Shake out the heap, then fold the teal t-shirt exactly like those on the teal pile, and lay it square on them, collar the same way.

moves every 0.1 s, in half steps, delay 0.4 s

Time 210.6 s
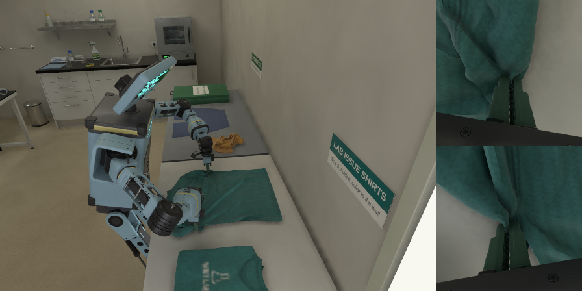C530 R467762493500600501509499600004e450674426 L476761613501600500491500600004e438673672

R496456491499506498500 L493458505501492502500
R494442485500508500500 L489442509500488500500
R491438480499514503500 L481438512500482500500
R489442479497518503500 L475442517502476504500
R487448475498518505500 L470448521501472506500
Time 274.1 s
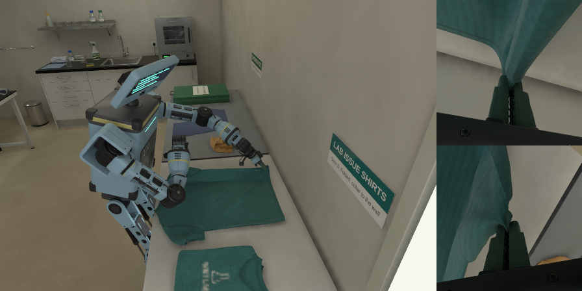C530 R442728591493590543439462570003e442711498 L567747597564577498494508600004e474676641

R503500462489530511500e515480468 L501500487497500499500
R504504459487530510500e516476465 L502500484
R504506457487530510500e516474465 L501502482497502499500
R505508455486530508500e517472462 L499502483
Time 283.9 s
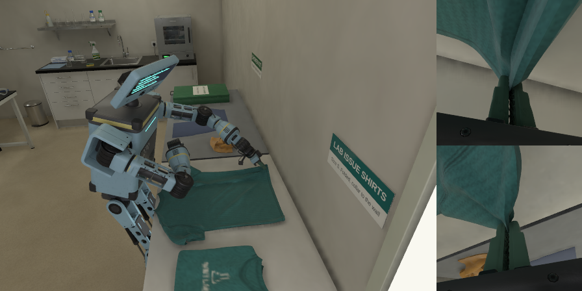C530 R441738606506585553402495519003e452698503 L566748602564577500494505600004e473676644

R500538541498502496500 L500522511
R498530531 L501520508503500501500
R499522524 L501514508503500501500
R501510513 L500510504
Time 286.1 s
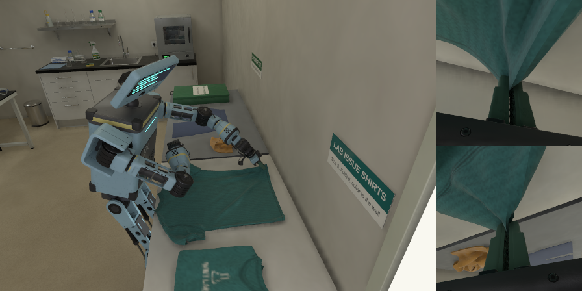C530 R441737611508581558401497517003e452699504 L566750604563577503492503600004e473676644

R504470442505494502500e498474429 L501494478
R503474440506492499500e494474429 L503496477497502499500
R505480439506492499500e488478425 L503498477
R504490438507494501500 L501502478497500499500
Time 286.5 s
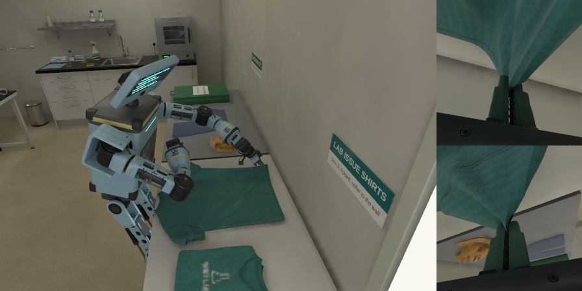C530 R442727600505579561401496513003e454695492 L566748600564577500493506600004e474676643

R504496438506496499500 L501498478497500497500
R504506438506496499500 L500502480497502497500
R506514437507496501500 L500506480495502498500
R506520439507496501500 L503508481
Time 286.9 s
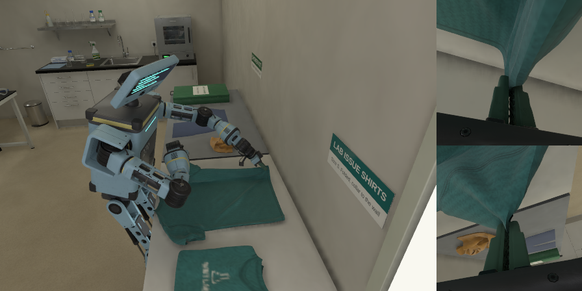C530 R443721586502576565400496508003e452690476 L566747595565576498494508600004e474676640

R505524441507496501500 L503512481497502499500
R504530444505496502500 L501514482497502499500
R505536450504496500500 L500514485496500500500
R504538459504496500500 L502512488
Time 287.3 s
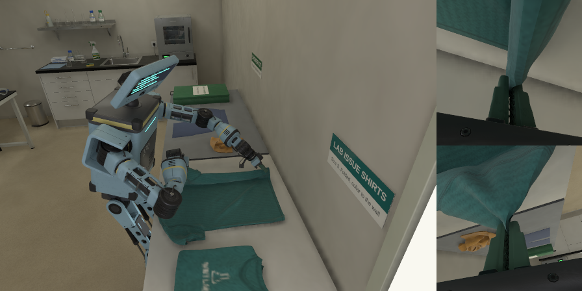C530 R444722572501572569400496505003e444688458 L567747591566575495495511599004e474677638

R504538468503496501500 L501512493498502501500
R503532477502496499500 L501512491498502501500
R502524484 L500510496
R501512491
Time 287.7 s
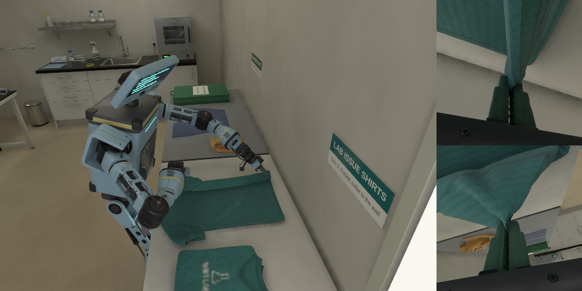C530 R445728560498569573400495502003e433686445 L567750587566574492496514599004e474679634

hold
R500500500
hold
hold
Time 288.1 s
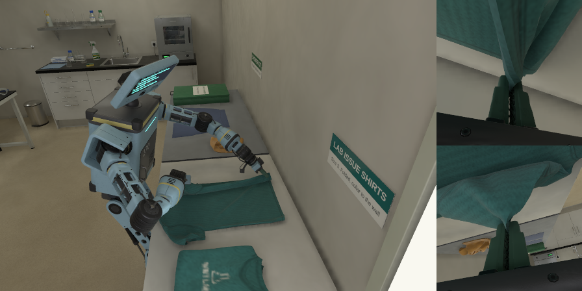C530 R445735554497567574400496500003e428686441 L567752585566575491497515599004e473681632

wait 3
R499508494501498502500 L500502500
R501516487 L501504497
R501524482 L501506497
R502532480503500501500 L500506496
R502538480e488500492 L498510496
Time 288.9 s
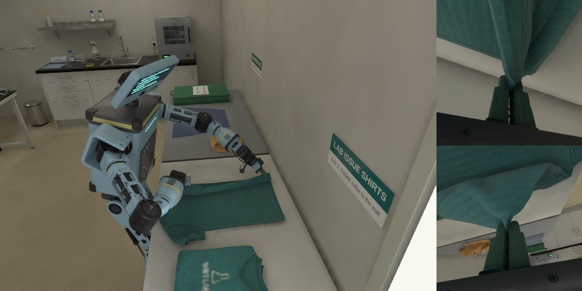C530 R445736554497568574400496500003e428686441 L567752585566575491497515599004e473681632

R500540480498500501500 L499510498
R502540484 L502510499
R502542488496500500500 L501512497
R502532490496500500500 L499510498
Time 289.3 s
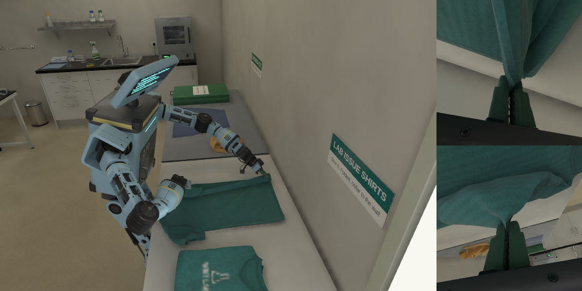C530 R446741550496567574400495499003e425686439 L567754585566575491497515599004e473681630

R500520496496500500500 L499506498
R499510498
hold
hold
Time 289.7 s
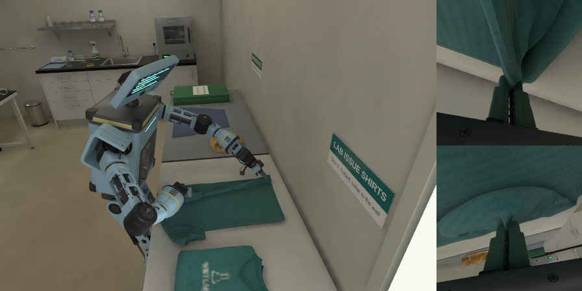C530 R446750546496568573400494500003e423687439 L567756584566575491497515599004e473683628

R500500500
R500500500500498500514 L500500500499500498511
hold
R500500500500500500500
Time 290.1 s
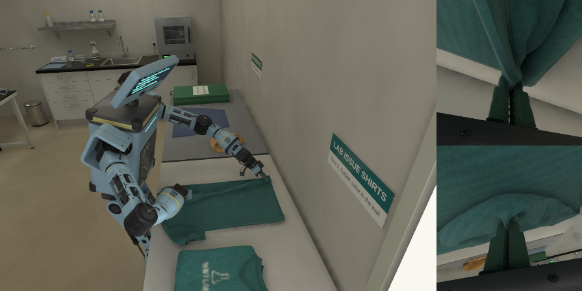C530 R446753546496570572400494500003e423688439 L567757584566575491497515599004e473683628

L500500500
R500500500500500500518 L500500500501500502515
hold
hold
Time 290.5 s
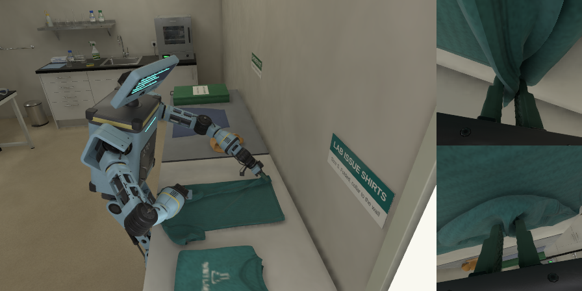C530 R446753546495570572400494499017e424688439 L567757584567574491497515599015e472684628

hold
R500480496498502501500 L496480502500502500504
R502458488494504501509 L492458501499502503514
R503438481486506504500 L484432503501500506500
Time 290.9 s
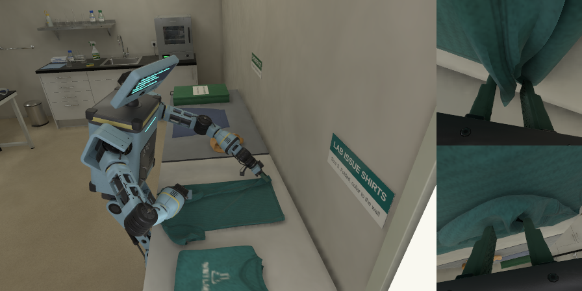C530 R446753546495570572400495499035e424688439 L567757584566575491497515599030e472683628

R505428476481510506511 L475420502500500511511
R507436475478514509500 L467418503501500513500
R510450478478518514509 L460430504504500516509
R512462482477518516500 L458444505506500519500
